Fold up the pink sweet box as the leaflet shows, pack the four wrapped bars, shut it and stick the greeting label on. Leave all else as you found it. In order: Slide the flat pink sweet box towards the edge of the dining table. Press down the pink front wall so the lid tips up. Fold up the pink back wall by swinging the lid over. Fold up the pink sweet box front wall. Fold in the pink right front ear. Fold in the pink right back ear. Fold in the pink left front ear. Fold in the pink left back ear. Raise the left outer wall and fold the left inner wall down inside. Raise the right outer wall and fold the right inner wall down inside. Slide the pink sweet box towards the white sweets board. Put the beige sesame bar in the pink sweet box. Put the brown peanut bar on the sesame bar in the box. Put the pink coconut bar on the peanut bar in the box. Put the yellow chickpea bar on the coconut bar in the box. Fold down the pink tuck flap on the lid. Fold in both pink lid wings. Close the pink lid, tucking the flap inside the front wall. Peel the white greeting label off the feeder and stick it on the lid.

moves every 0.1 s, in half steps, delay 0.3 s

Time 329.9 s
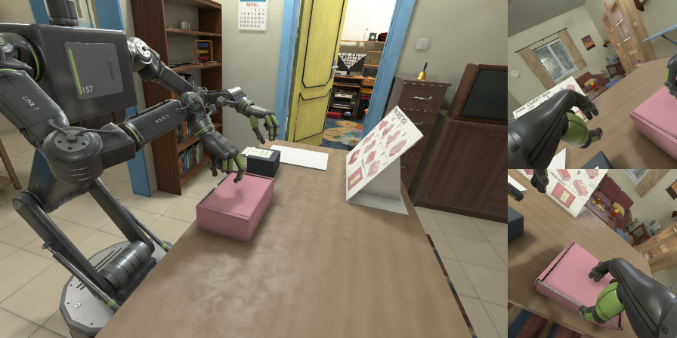C527 R482588416500600500594500467056t515511625i524582625m506582626r490541566l479539560e418552361 L514574459531585458429550549025t515474625i524433626m506433625r490460566l479461559e437559548

R504492497t500504500i500495500m500494500 L433528562486490484500
R504492497t500504500i500495500m500494500 L430530568486490484500
R504490497t500504500i500495500m500494500 L424532574486488484500
R501488498t500505500i500495500m500494500 L419534580485488481500
R501488498t500505500i500495500m500494500 L416534581483486480500
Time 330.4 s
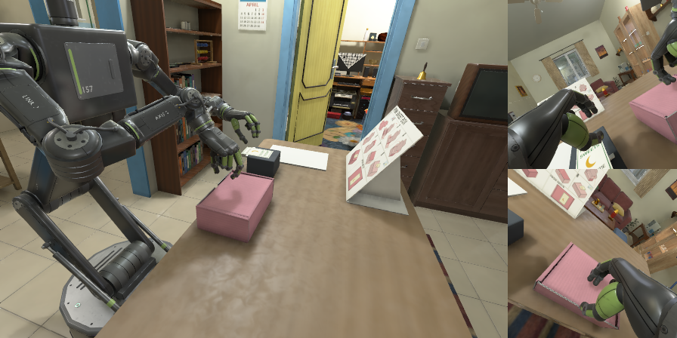C527 R482586416500600500594500467040t515518625i524574625m506573626r490541566l479539560e418551361 L497579475546574451433565536035t515478625i524428626m506428625r490460566l479461559e408564560

R505492478505486494500t500505500i500495500m500494500 L442532558488488483500
R512494450513466484500t500505500i500495500m500494500e447494419 L483530520496492487500
R514496429515454479500t499505500i500495500m500494500 L512526495497494487500
R514496424516450477500t499506500i500495500m500494500 L519524489499496488500
R512496428518450478500t500505500i500495500m500494500 L514524494499496488500
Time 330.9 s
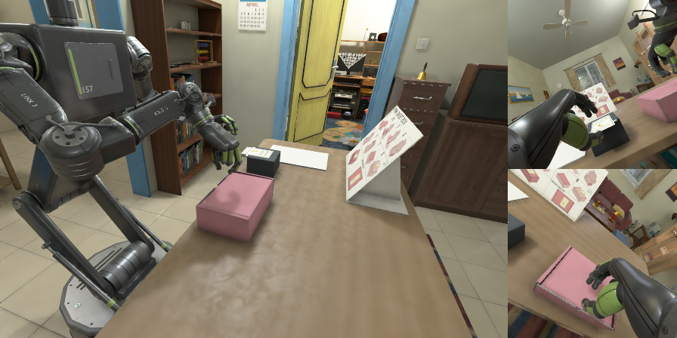C527 R482582416500600500595500468026t515524625i524567625m506564626r490541566l479539560e417550359 L478585493561560448441578520035t515478625i524428626m506428625r490460566l479461559e371564558

R512494432518450478500t500506500i500495500m500494500 L513526496499494488500
R512494437515454479500t500506500i500495500m500494500 L513524496499494488500
R512496441514458480500t500506500i500495500m500496499 L513520493498496490500
R514498446514462482500t500506500i500494500 L513520493500498491500
R514496446513466484500t500506500 L512520495500496491500
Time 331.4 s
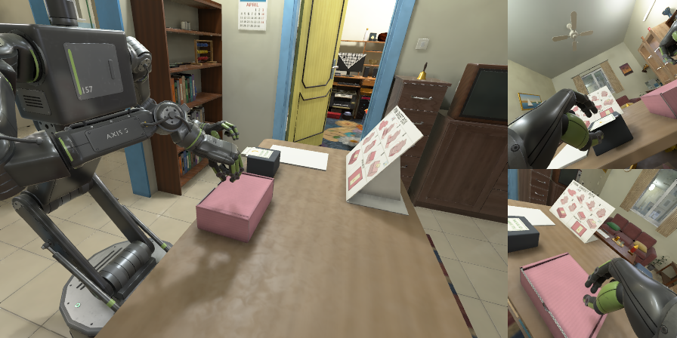C527 R486580399515597518598483508010t515532625i524559625m506555626r490541566l479539560e398547336 L480591493570551450450585516035t515478625i524428626m506428625r490460566l479461559e371572550

R515498449513468484500t500504499i499498499m500499500 L511518496499496493500
R513498453511470483500t501508497i499496498m500497498r500500499l500500498 L509516496499498493500
R507500472507480490500t501512495i498494498m500494497r500500497l501500497 L506510496
R505500491t500504499i500498500m500498499
R503502499501498498500t500503499r500500497l501500497
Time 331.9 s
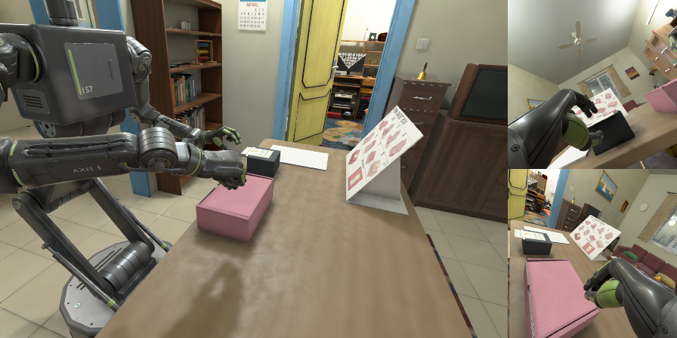C527 R489578384522590538584463539000t515541625i524551626m506551625r490541566l479539560e391544331 L483596492577543453458590513035t515478625i524428626m506428625r490460566l479461559e372578543

Rr500500497
R503504499r500501498l500501498
L507504499t500494500i500506500m500505500
L524504492
L543502486500498500500t500494500i500506500m500505500
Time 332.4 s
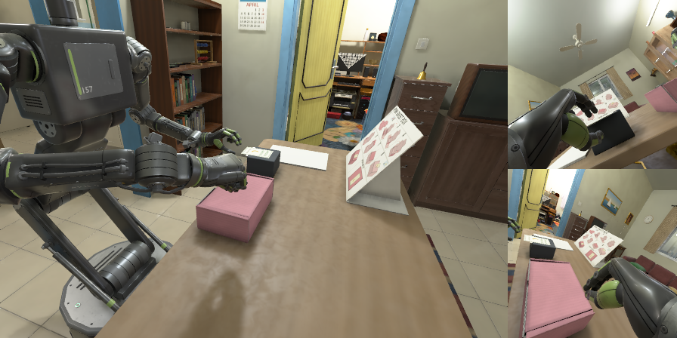C527 R490577381523587544578457545000t515542624i524551626m506550625r490540562l479539556e391547332 L484596492578541453460591513035t515478625i524428626m506428625r490460566l479461559e373579542

L554502482t500495500i500506500m500505500
L553504484t500495500i500506500m500505500
L534502490t500496500i500506500m500505500
Lt500495500i500506500m500506500
Lt500495500i500506500m500506500
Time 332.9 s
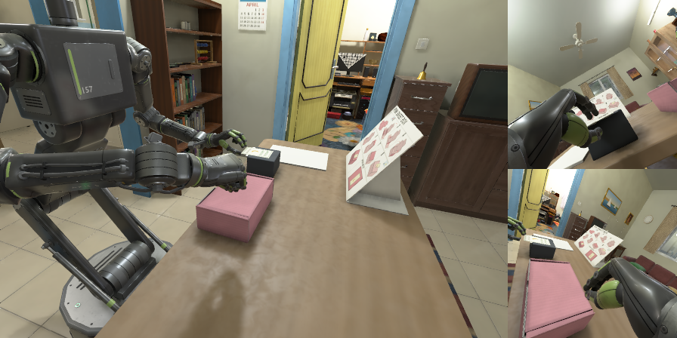C527 R490577381523587543578457545000t515542624i524551626m506550625r490541561l479540555e391547332 L491597489579541454460591513021t515471625i524436626m506434626r490460566l479461559e379582540

Lt500495500i500506500m500506500
Lt500495500i500506500m500506500
L503504499t500495500m500506500
Lt500495500i500502499m500501499
Lt500496498i499505498m500503498
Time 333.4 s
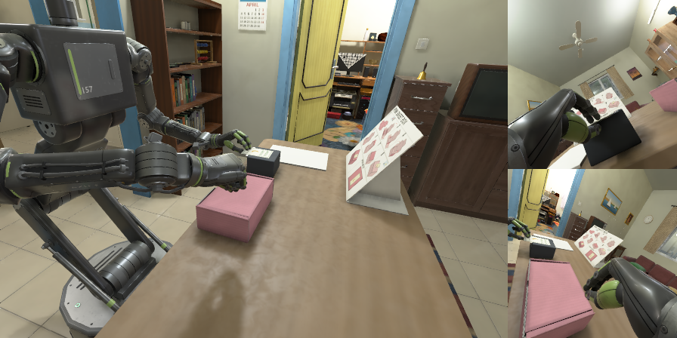C527 R490577381523587543578457545000t515542624i524551626m506550625r490541561l479540555e391547332 L495596488579541454460591513006t515465625i524444626m506443626r490460566l479461559e383583539

Lt500491496i498507497m500506496r500500498l500500498
Lt501486494i498508497m500508496r500500497
Lt501485494l501500497
Lr500500497
Lr500500497l501499497
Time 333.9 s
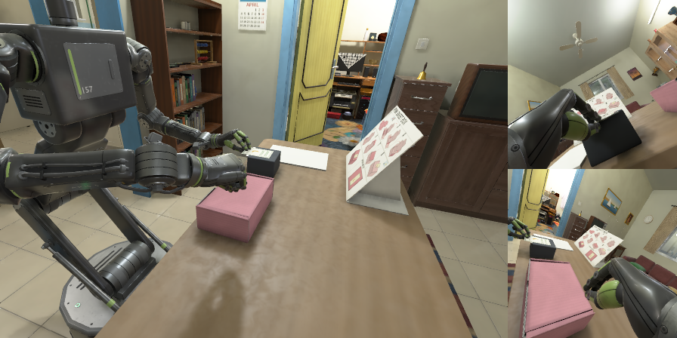C527 R490577381523587543578457545000t515542624i524551626m506550625r490541561l479540555e391547332 L496596488579541454460591513000t515461625i524449626m506446625r490460566l479461559e383583539

Lt502485495
Lr500500497l500500498
Ll500500498e489490512
Lr499500497l500500498e498482526
Le502478535
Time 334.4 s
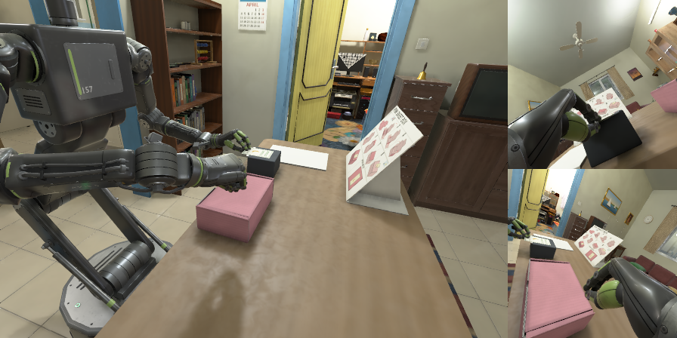C527 R490577381523587543578457545000t515542624i524551626m506550625r490541561l479540555e391547332 L496596488579541454461591513000t515461624i524450626m507447625r491460561l479460555e383583539

Le505476538
Lr500499499l500499499e509474540
Le511472539
L501506498e514472539
Lr500499499l500499499e518468540
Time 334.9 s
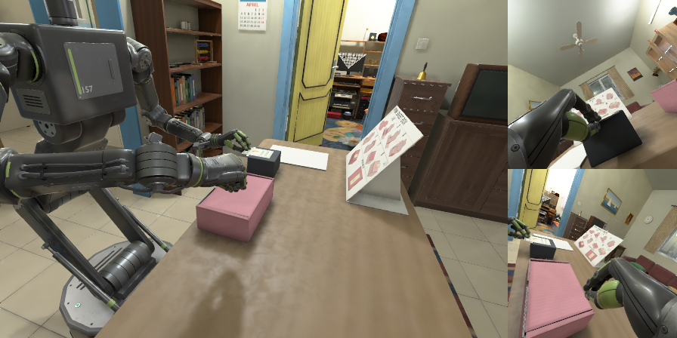C527 R490577381523587544578457545000t515542624i524551626m506550625r490541561l479540555e391547332 L496596488579541454461591512000t515461624i524450626m507447625r490460558l479460552e386580544

Le524466541
Le527462540
L501506498m499505498r500498499e532460539
Le536458536
Le539458533
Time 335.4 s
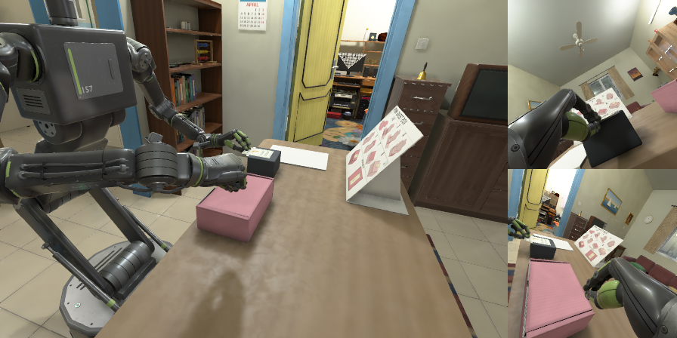C527 R490577381523587543578457545000t515542624i524551626m506550625r490541561l479540555e391547332 L496596488579541454460591512000t515461624i524450626m507447625r490458556l478459551e393573553

Le543458531
L501506498e543458526
L499498497e527464523
L499488497
L498480499499502502500
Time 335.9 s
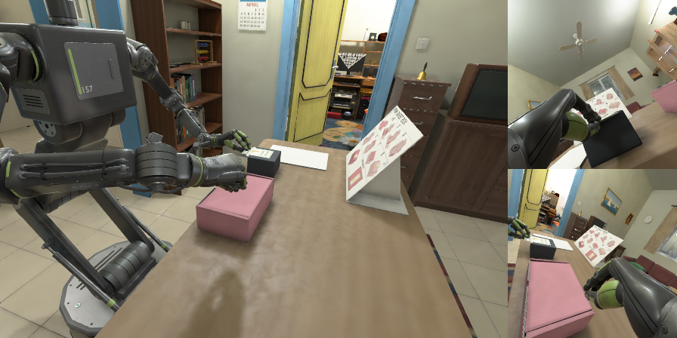C527 R490577381523587543578457545000t515542624i524551626m506550625r490541561l479540555e391547332 L496596489579541454460591512000t515461624i524450626m507447625r490457556l478458551e405564561

L496472498t503485494
L498468499
L500466500
L494452504t503490496i499501499m499503498
L484434505
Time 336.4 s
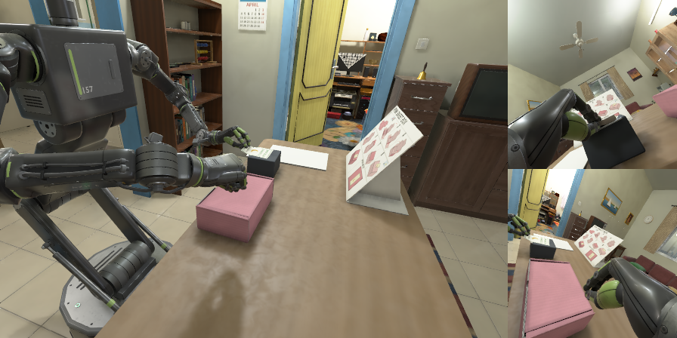C527 R490577381523587543578457545000t515542624i524551626m506550625r490541561l479540555e391547332 L495592488578541453459591512000t515460624i524452625m507448625r490457556l478458551e409558564

L477422506
L478424500m500503499
L488452453e503490504
L499486401e495580462
L504502372500500500500t503488496i500502499m500504498
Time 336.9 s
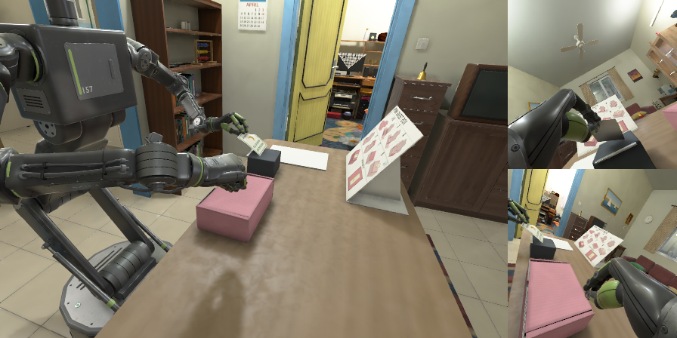C527 R490577381523587543578457545000t515542624i524551626m506550625r490541561l479540555e391547332 L491576490578542453459590513000t515460624i523451625m506447625r490457556l478458551e409546571

L504504368500502500500t503486495i500503499m500505498
L503504367t504485495m499506498
L501504366502504501500
L502504364t503486495m499506497
L503504365i498504498
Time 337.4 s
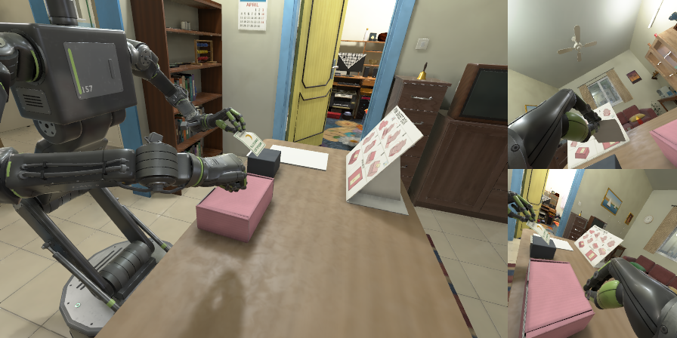C527 R490577381522587543578457545000t515542624i524551626m506550625r490541561l479540555e391547332 L490570470578542453459590513000t515460624i523452625m506447625r490457556l478458551e410565559

L503504367500502500500
L501506370500504500500
L493520394
L484534416
L479544431t502489496m500504498
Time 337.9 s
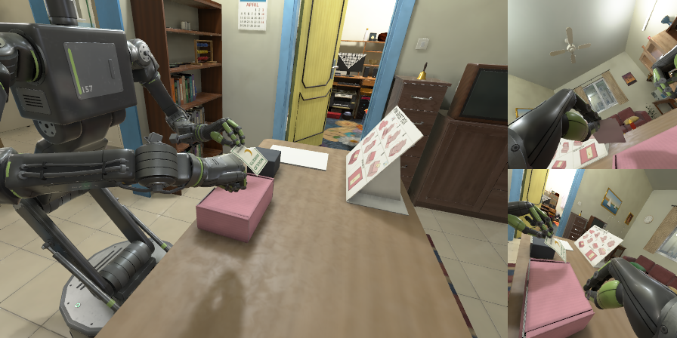C527 R490577381523587543578457545000t515542624i524551626m506550625r490541561l479540555e391547332 L490570434577542452460590514000t516459624i524451625m506448625r490457556l478458551e418584528

L481542436499500502500t502491497i500502499m500503499
L484538461500500504500
L486536488502500505500m500504498
L488534505504500506500
L490534506503500508500
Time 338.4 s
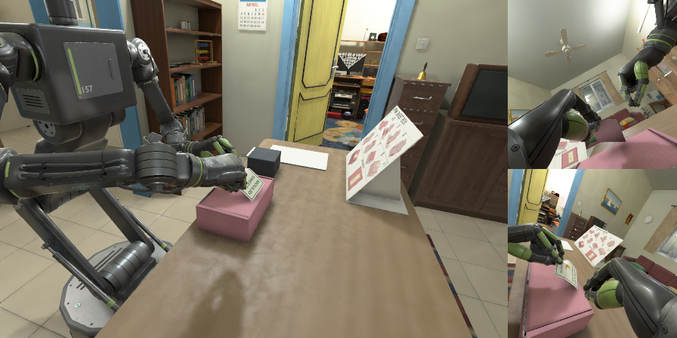C527 R490577381523587543578457545000t515542624i524551626m506550625r490541561l479540555e391547332 L486577408576542451460590514000t515459624i524451625m506447625r490457556l478458551e418589507

L488536505504502513500
L489538504507502517500
L494526504504500513500
hold
hold
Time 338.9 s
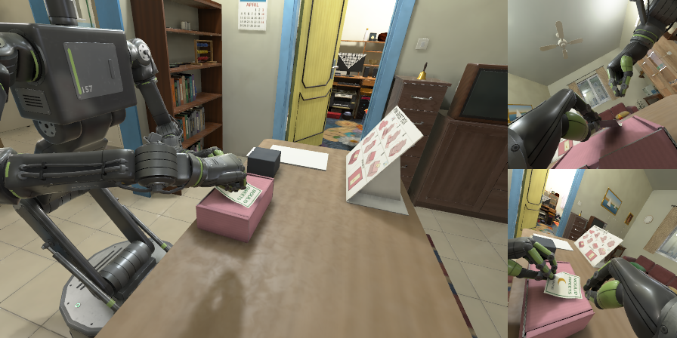C527 R490577381523587544578457545000t515542624i524551626m506550625r490541561l479540555e391547332 L482586407573549452453587516000t516459624i524451625m506447625r490457556l478458551e414590506

hold
hold
hold
L504502502
L505502503
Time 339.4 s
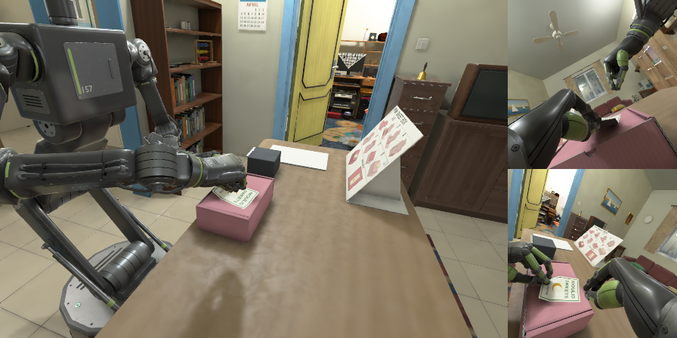C527 R490577381523587544578457545000t515542624i524551626m506550625r490541561l479540555e391547332 L480589407570554453448584518000t516459624i524451625m506447625r490457556l478458551e412590507

hold
hold
hold
R517510515 L501504498500494500500
R531518531499500502500 L498504499500488500500
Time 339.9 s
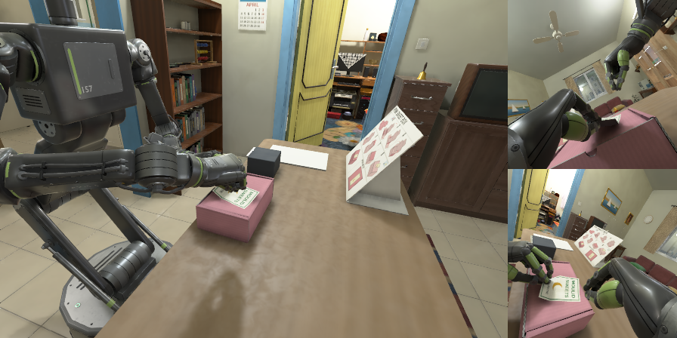C527 R490577381523587544578457545000t515542624i524551626m506550625r490541561l479540555e391547332 L481589408570554453448584518000t516459624i524451625m506447625r490457556l478458551e413590507

R538522540 L498504499500486500500
R538522540 L498502499500486500500
R536522539 L496502498500486500500
R534520535498502499500 L498504499500486500500
R523514521 L501504498
